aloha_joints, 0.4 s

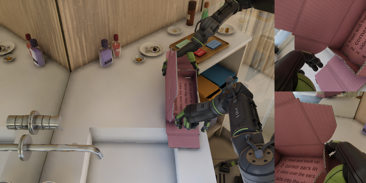R joints 59 59 -77 121 50 -42 75, 444 -107 955, -8 54 -84, 99 12 -1, 96, tips 15 -17 120, 21 118 117, 5 117 121, -13 109 121, -28 104 102. L joints 76 50 -103 137 25 -82 93, 387 142 927, 6 1 -100, -100 5 -6, 65, tips 15 -7 124, 24 -87 125, 6 -87 125, -10 -41 66, -21 -39 60. Torso joints 469. Base. Camera 456 831 1715, 13 -72 -68, -98 -18 0
[1.323, 0.873, -1.790, 2.390, 0.444, -1.427, 1.626, 0.68, 0.015, -0.007, 0.124, 0.024, -0.087, 0.125, 0.006, -0.087, 0.125, -0.010, -0.041, 0.066, -0.021, -0.039, 0.060, 1.031, 1.032, -1.341, 2.113, 0.873, -0.734, 1.306, 1.00, 0.015, -0.017, 0.120, 0.021, 0.118, 0.117, 0.005, 0.117, 0.121, -0.013, 0.109, 0.121, -0.028, 0.104, 0.102, 0.469, 0.000, 0.000, 0.000]

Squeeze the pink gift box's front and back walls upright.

[1.378, 0.900, -1.769, 2.489, 0.457, -1.470, 1.602, 0.82, 0.015, 0.000, 0.124, 0.024, -0.094, 0.125, 0.006, -0.094, 0.125, -0.010, -0.041, 0.065, -0.021, -0.039, 0.059, 0.967, 1.095, -1.511, 1.893, 1.334, -0.215, 0.886, 1.00, 0.013, -0.016, 0.119, 0.021, 0.116, 0.118, 0.005, 0.108, 0.123, -0.013, 0.109, 0.120, -0.028, 0.106, 0.101, 0.469, 0.000, 0.000, 0.000]
